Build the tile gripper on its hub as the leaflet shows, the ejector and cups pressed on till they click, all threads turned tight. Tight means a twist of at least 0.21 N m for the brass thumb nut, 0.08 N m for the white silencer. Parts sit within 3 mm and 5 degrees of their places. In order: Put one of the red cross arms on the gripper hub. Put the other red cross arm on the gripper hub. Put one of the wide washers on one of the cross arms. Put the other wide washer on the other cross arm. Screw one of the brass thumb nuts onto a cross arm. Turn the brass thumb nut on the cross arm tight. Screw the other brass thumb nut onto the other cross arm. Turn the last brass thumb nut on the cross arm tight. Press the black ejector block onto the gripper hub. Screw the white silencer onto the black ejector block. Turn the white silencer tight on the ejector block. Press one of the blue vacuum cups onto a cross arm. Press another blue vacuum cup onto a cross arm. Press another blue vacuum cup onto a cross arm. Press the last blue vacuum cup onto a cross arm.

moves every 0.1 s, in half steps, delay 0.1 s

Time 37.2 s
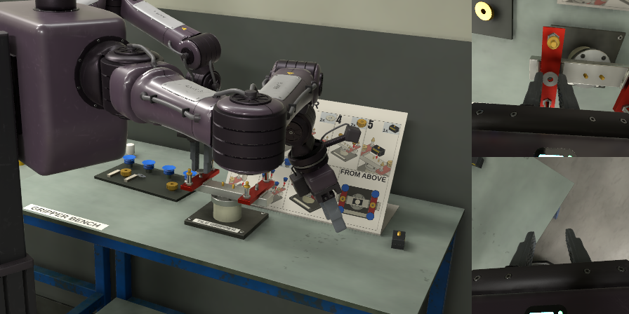C520 R550635532542591508519500402044e505567455 L482649628500600500590500457021e424552664

L497506499
hold
hold
L497500499
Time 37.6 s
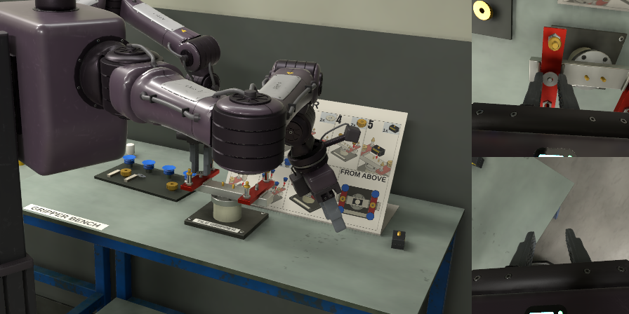C520 R550635532542591508520500402044e505567455 L482650628500600500590500457021e424553664

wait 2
L498506501
L498512501
L497510499
L498506501
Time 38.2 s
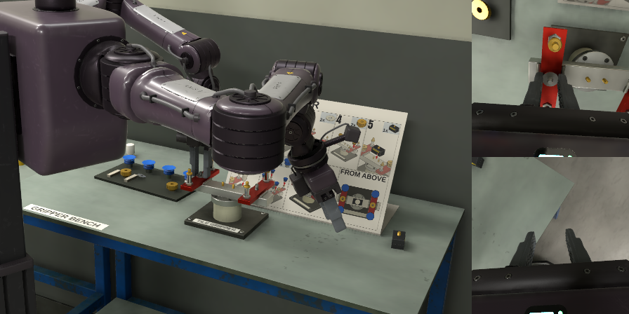C520 R550635532542591508520500402044e505567455 L482652628500600500590500457021e424554664

hold
hold
L497500499500500500513
hold
hold
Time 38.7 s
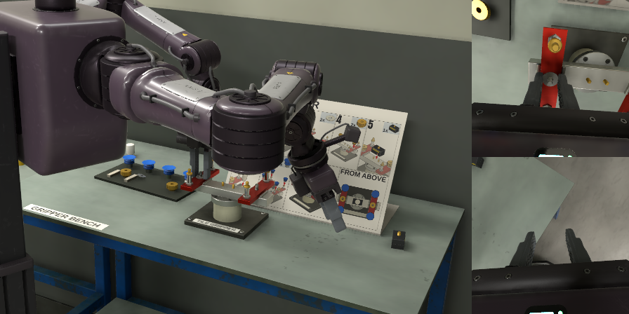C520 R550635532542591508520500402044e505567455 L482653628500600500590500457021e425554664

hold
L496498501
L496488501
L496476501500502500500
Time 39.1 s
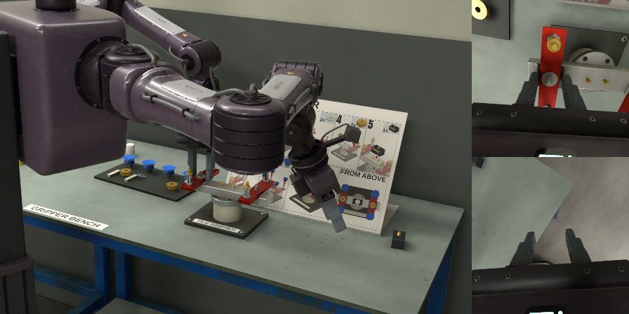C520 R550635532542591508519500402044e505567455 L482652628500600500590500457034e424554664

L491458510500506500500
L480446522499510498500e470454504
L461468544500514500500e453454512
L445500565500514500500e442480521
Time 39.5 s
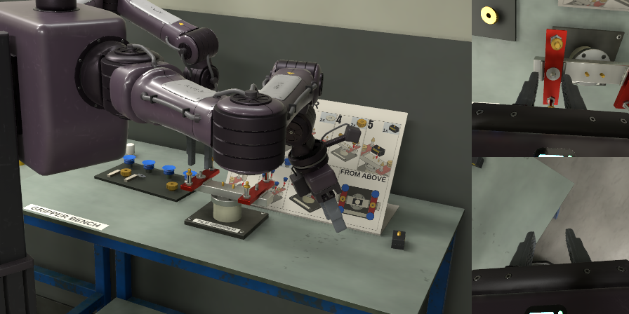C520 R550635532542591508520500402044e505567455 L480644631501600500588500452034e417546666

L439520573498512501500e434504528
L440526575498512501500e432520529
L437530574500512500500e432522524
L436530572502512499500e433522520
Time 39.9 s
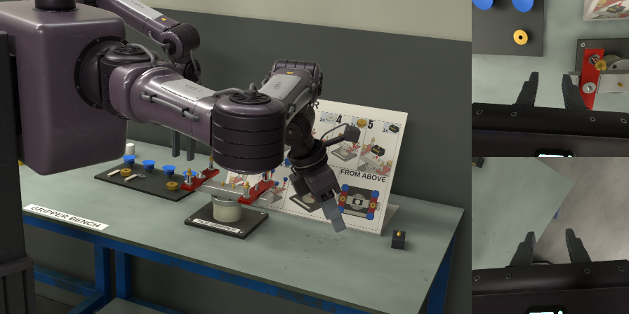C520 R550635532542591508520500402044e505567455 L467648647500600499583500444034e402548672

L439528573502512499500e435518515
L439530573500512500500
L441530572500512500500e435524508
L439530573500512500500e436538506
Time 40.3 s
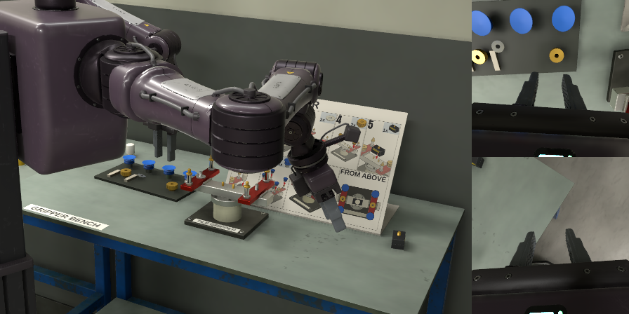C520 R550635532542591508520500402044e505566455 L454655663500600500577500436034e386553674

L439528573500512500500e441534502
L443528567502512499500e451528499
L459532546502510499500e472528499
L477534525500506500500e492524501
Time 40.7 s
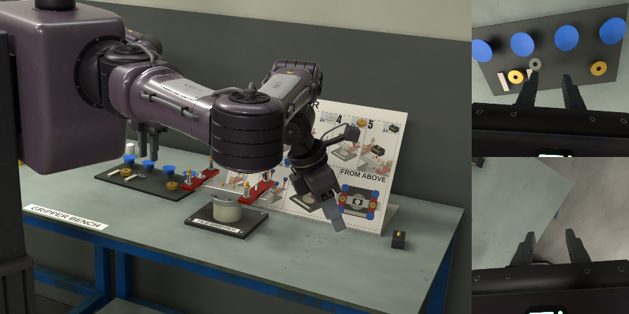C520 R550634532542591508520500402044e505566455 L441662678500600500571500430034e375560674

L491520510
hold
hold
L499498498
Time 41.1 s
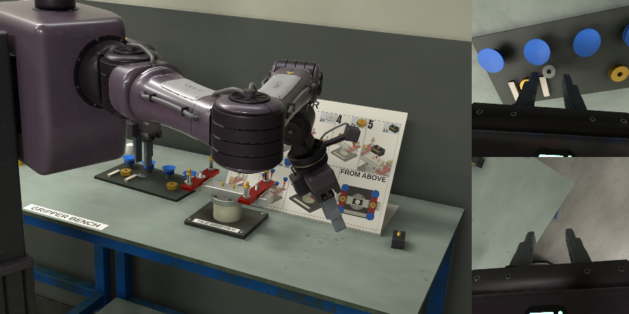C520 R550635532542591508520500402044e505567455 L440665681500600500570500428034e374561674

L497502499
L499518498502502499500e507514502
Re501502504 L499536498e514526503
L499544498e516526503
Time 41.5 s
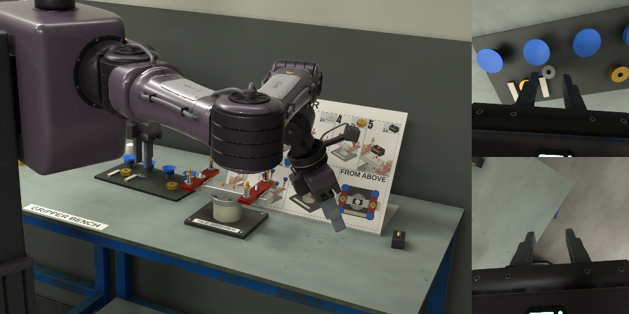C520 R550635532542591508520500402044e505567455 L440668680500600500569500428034e375564675

L501540497500500500500
L504526492
L509508488
L512500485
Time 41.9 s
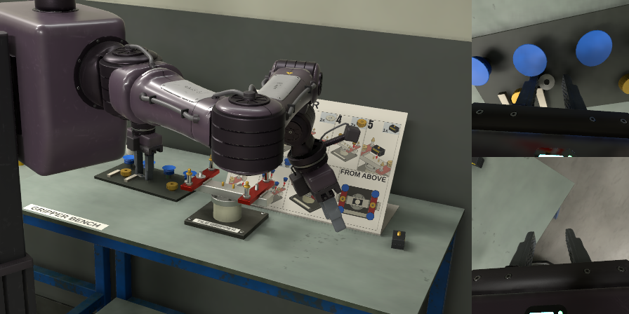C520 R550634532542591508520500402044e505567455 L441676680500600500569500428034e378567675

L511498483
L507498485
L503498486
hold
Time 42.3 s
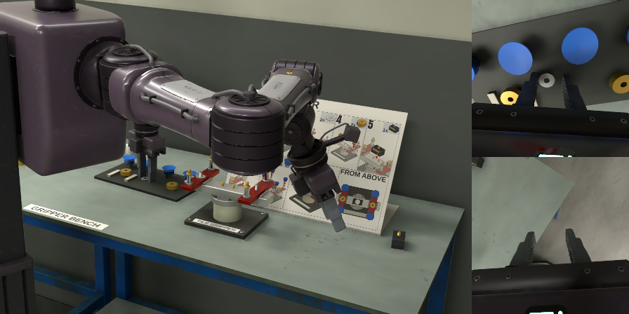C520 R550635532542591508520500402044e505567455 L443676676500600500569500428034e380567675

hold
hold
L497502499
L497504499500500500495
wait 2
